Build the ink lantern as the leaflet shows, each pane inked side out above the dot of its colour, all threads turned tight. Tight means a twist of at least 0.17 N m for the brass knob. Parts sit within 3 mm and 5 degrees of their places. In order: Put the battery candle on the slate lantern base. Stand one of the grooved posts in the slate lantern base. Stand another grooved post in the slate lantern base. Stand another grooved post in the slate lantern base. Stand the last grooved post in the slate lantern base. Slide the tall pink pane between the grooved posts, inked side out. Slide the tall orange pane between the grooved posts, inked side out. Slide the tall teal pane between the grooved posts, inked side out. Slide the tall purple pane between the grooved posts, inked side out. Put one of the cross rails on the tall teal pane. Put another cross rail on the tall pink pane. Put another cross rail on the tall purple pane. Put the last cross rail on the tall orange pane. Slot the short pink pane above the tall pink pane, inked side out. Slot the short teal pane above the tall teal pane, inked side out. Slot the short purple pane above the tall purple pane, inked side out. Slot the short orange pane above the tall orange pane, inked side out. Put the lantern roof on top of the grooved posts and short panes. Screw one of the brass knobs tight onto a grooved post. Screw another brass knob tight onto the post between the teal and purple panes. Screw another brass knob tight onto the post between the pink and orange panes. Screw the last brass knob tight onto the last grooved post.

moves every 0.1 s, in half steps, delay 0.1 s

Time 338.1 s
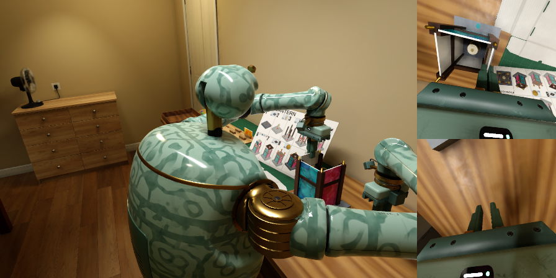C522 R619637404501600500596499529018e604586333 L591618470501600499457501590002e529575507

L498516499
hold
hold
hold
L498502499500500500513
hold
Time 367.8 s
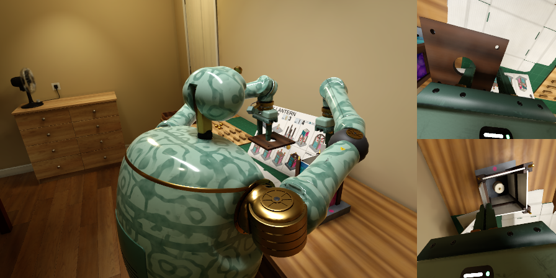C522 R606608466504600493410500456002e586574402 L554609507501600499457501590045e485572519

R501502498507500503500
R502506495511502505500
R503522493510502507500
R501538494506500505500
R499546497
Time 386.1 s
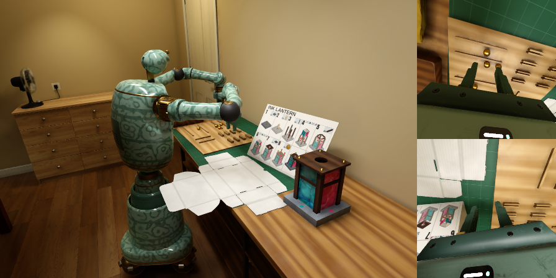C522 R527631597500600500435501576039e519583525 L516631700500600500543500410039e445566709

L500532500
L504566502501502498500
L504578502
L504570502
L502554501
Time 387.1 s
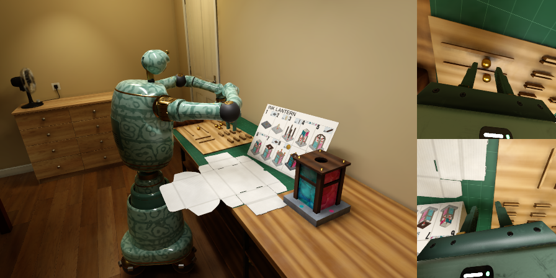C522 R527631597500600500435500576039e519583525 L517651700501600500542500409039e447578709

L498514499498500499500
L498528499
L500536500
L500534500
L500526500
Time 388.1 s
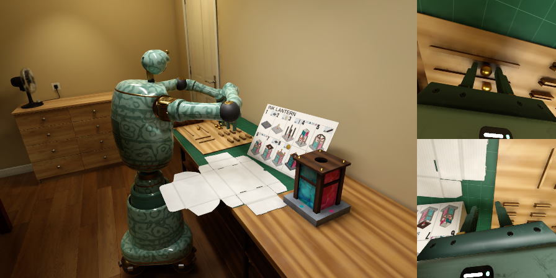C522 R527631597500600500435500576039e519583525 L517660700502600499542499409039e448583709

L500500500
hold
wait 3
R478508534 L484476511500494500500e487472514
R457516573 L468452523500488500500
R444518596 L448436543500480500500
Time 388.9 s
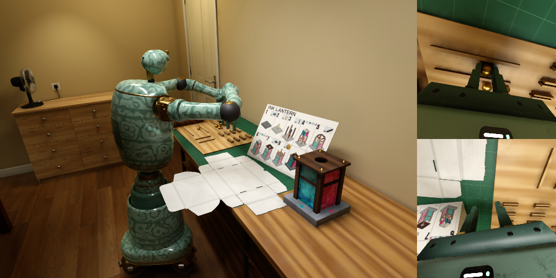C522 R524633601500600500435500576039e522584532 L515657701502600500544499410024e445578712

R440520600 L433434553499476502500
R438522600 L425434556499472502500
R439522602501502498500 L419434558499470502500
R439522602 L419434560499470502500
R438522604 L420432561499470502500e412468540
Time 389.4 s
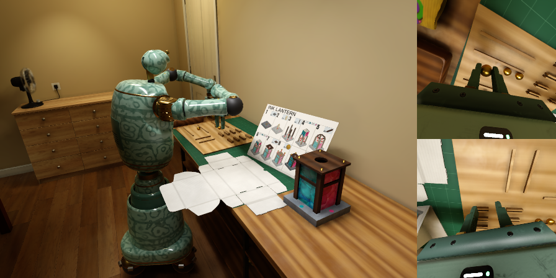C522 R509639628501600499436502577039e526585562 L497641715502600500564498423024e425565726

R439522602 L420432561499470502500e415476534
R439522602 L420434561501472503500e416476526
R439524602 L419434560501470503500e415486524
R441522603 L420434561499470502500e417494520
R440522605 L421434559499470502500e423488512
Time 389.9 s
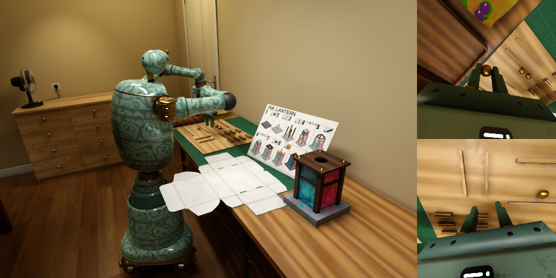C522 R493645656501600499436502577039e517588592 L477623732502600500582498443024e401561733

R440522605503502499500 L421434559501472503500e423486505
R444520597 L425438556501472503500e432498505
R448518587 L433444551499474502500e444504503
R461516568 L450456539499480502500
R476508544 L467470525502488501500
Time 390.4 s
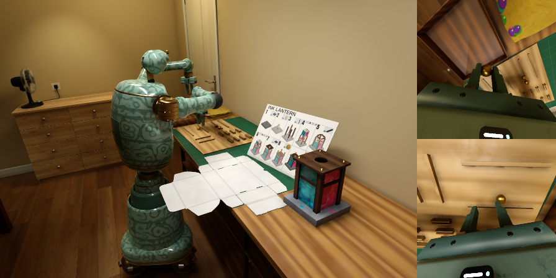C522 R478651681501600498436502577039e500593614 L458608746502600499593498464024e385560735

R491504520 L484484511502494501500
R498500505 L494494504
hold
hold
R497514497501500498500
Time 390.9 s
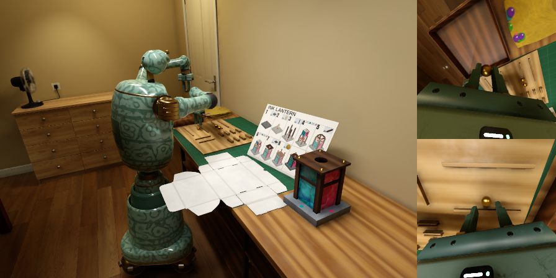C522 R476652685501600499436501577039e497593617 L455606749501600500595499468024e384559734

R495528496501498498500
R495536498
R496536498
R499528497501500498500
R499516497
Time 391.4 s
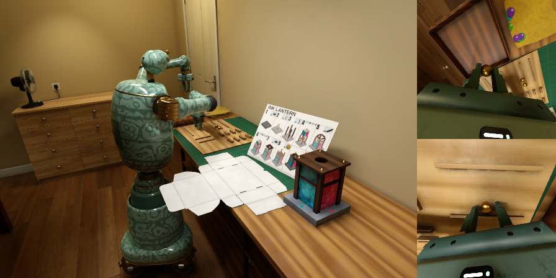C522 R475660685502600500436502577039e496599616 L455606749501600500595499468024e384559735

R498508499
R500502500
hold
hold
R499498497500500500461
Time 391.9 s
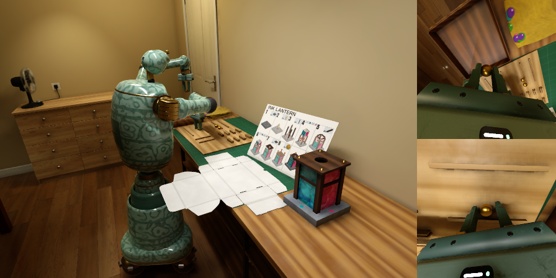C522 R475661685503600500436502577039e496599616 L455606749501600500595499468024e384559735

hold
R500500500
R500500500
hold
hold
R508472488500490500500
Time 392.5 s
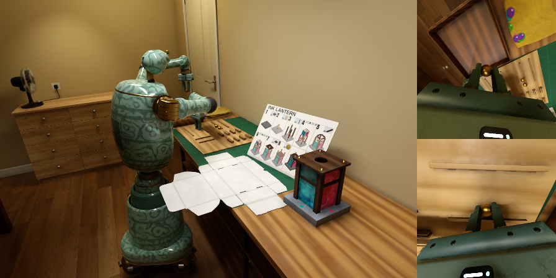C522 R475661685503600500436502577023e496599616 L455606749501600500595499468024e384559735

R519444476500480500500
R535424461499468502500 L499498497
R544418450499458502500
R549416443499452502500
R551416439497450501500
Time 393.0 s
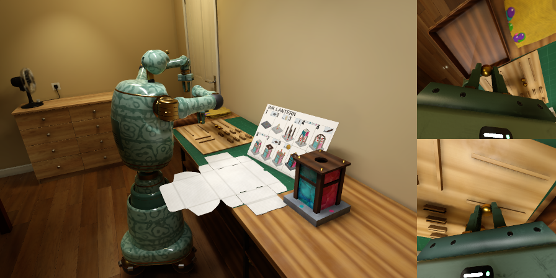C522 R484643674502600501415501553023e508590606 L455606749501600499595499468024e384559735

R551416439497450501500
R551414439497448501500
R553416440497448501500
R554416438497448501500
R554414438497450501500
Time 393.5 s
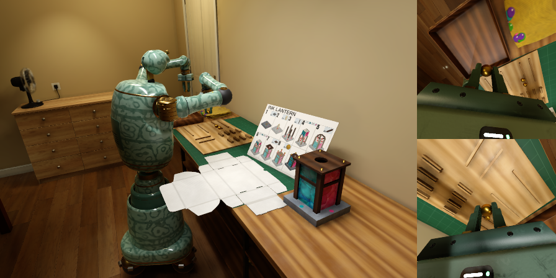C522 R498621658501600501400501509023e518580590 L455606749501600499595499468024e384559735

R551416439499450502500
R548420442499452502500
R542428449497456501500
R532446462497468501500e503464469
R521464477500480500500e501468474
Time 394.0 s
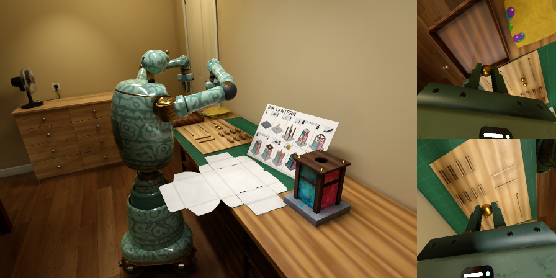C522 R509602645500600500405500470023e522571577 L455606749501600500595499468024e384559735

R510480487500490500500e499476482
hold
hold
hold
B499499500
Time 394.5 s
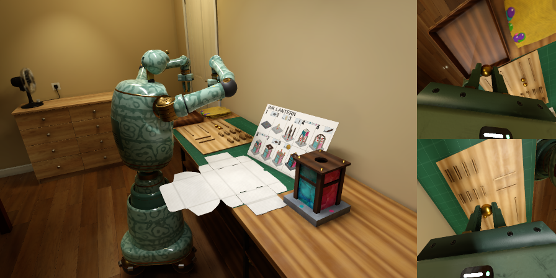C522 R511600643500600500406500466023e521567575 L455606749501600500595499468024e384559735

B494495500
B486489500
B479482500
B473477500
B468472501
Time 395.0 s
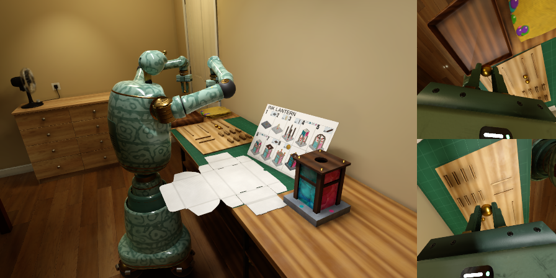C522 R507600633500600500406500466023e518567565 L451606738501600500595499468024e380559724

B463468501
B458465500
B455462500
B454461501
B454461501
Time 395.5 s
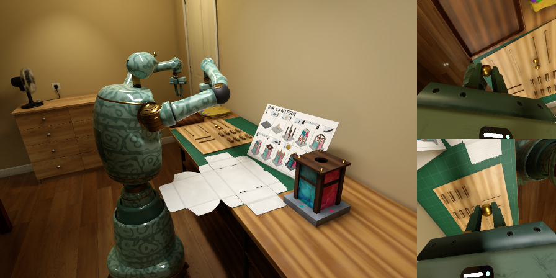C522 R497600606500600500406500466023e508567538 L441605711501600500595499468024e370559697

B454461500
B456463500
B460466500
B464469500
B469474501
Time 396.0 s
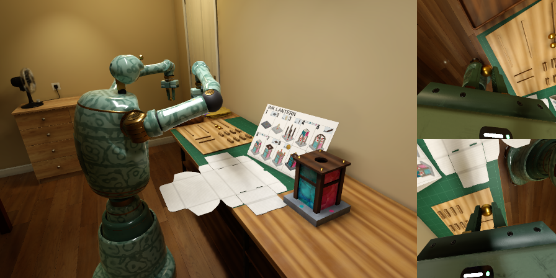C522 R488600578500600500406500466023e499567510 L431605683501600500595499468024e360559669

B475479501
B482484500
B489491500
B495496500
B499495500
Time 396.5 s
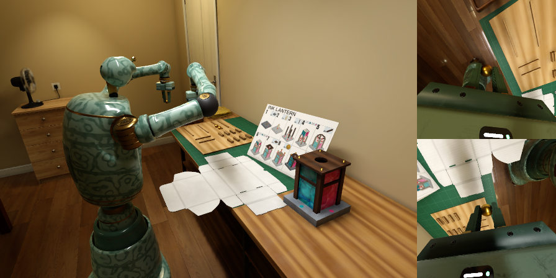C522 R484600568500600500406500465023e495568500 L428605673501600500595499468024e357559658

B499489500
B498481500
B496475499
B495468499
B494462500
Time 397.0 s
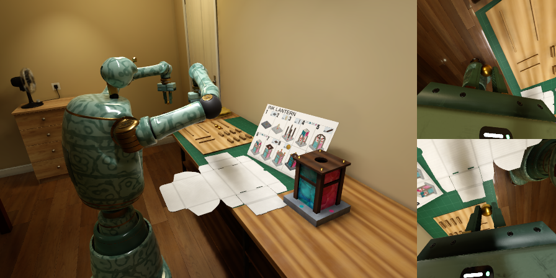C522 R488600557500600500406500466023e499567489 L432606663501600499595499468024e361559648

B494456500
B493451500
B492446500
B491443500
B491440499
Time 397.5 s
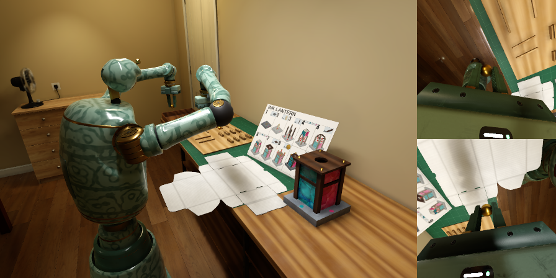C522 R499600532500600500406500466023e509567464 L442606637501600500595499468024e371559623

B490437499
B490436500
B490436500
B491437499
B491438499
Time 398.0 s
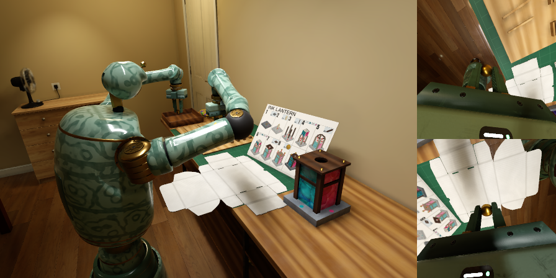C522 R511600500500600500406500466023e522567432 L455606606501600500595499468024e384559591

B491440500
B491443500
B492447500
B492451499
B493457500
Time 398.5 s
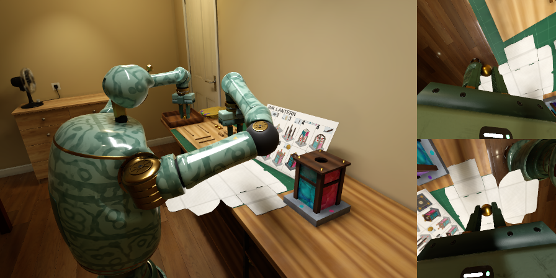C522 R523600470500600500406500466023e533567404 L468606576501600500595499468024e396559564

B494462500
B496469500
B497476500
B497482500
B498489500
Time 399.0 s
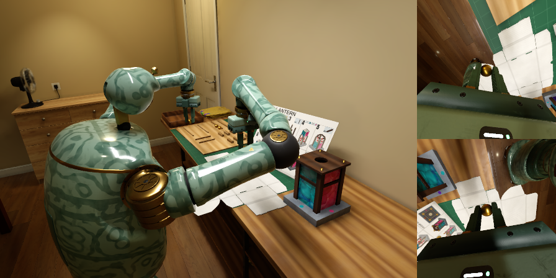C522 R529600458500600500406500466023e539568390 L473606563501600500595499468024e401559549

hold
B502498499
B505496500
B507493500
B510491500
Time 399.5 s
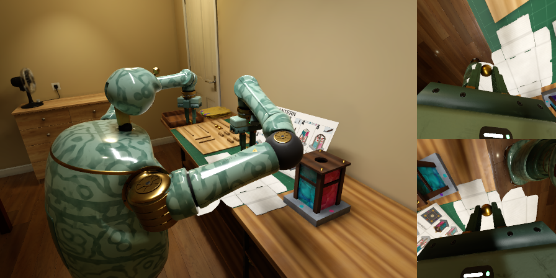C522 R532600456500600500406500466023e542567388 L476606562501600500595499468024e404559548

B512488500
B514485501
B517483501
B519482500
B520480500
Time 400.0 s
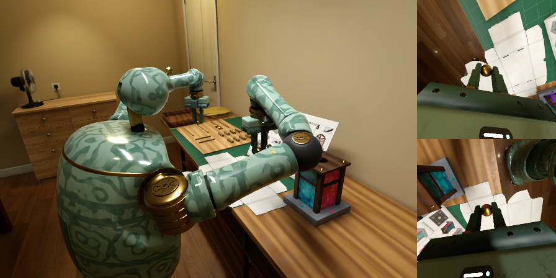C522 R542600454500600500406500466023e553567386 L486606559501600500595499468024e415559545

B522478500
B523476501
B523476500
B524476500
B525475500
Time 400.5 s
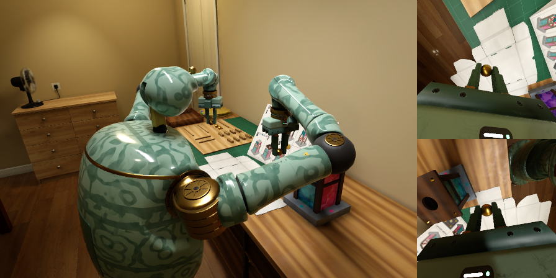C522 R559600449500600500406500466023e570567381 L503606555501600500595499468024e432559541

B524475501
B524476501
B523477500
B522477500
B521479500
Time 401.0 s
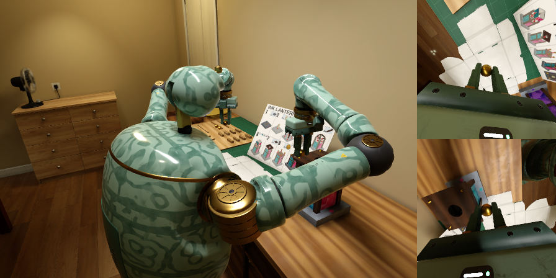C522 R576600445500600500406500466023e587567377 L520606550501600500595499468024e449559536

B519481500
B517483501
B515484501
B513487500
B511489500
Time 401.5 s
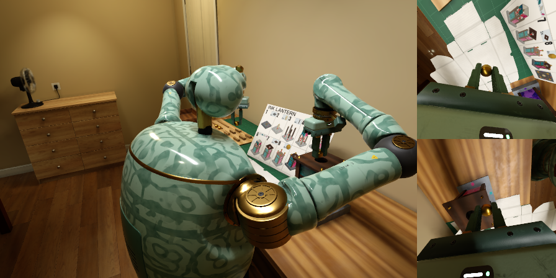C522 R588600442500600500406500465023e599567374 L532606547501600500595499468024e461559533

B508492500
B505495500
hold
hold
R493516490500498500500
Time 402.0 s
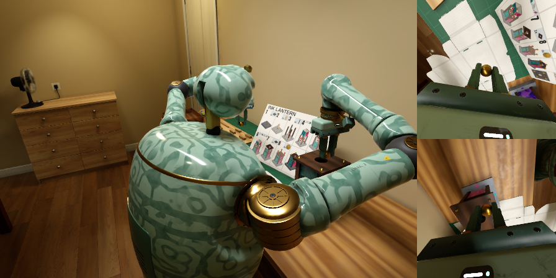C522 R591600441500600500406500465023e602567373 L535606546501600500595499468024e464559532

R493532482500496500500
R496530485
R497518492500498500500
hold
R498502499
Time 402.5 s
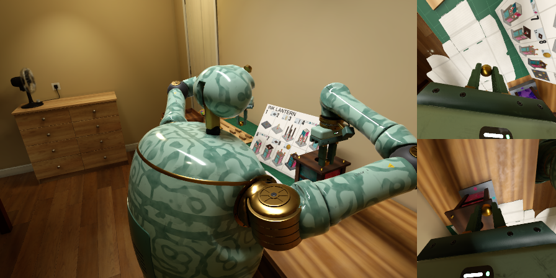C522 R590606439500600500407500463023e604572371 L535606546501600500595499468024e464559532

hold
hold
R497510507
R494520515501500498500
R495522511
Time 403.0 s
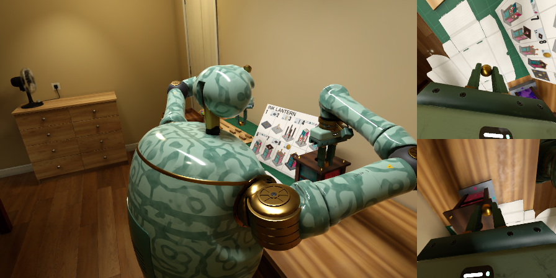C522 R590608440501600500407501463023e604574372 L535606546501600500595499468024e464559532

R498518505
R499512502
R498506499500510500500
R498504499500550500500
R498504499500594500500
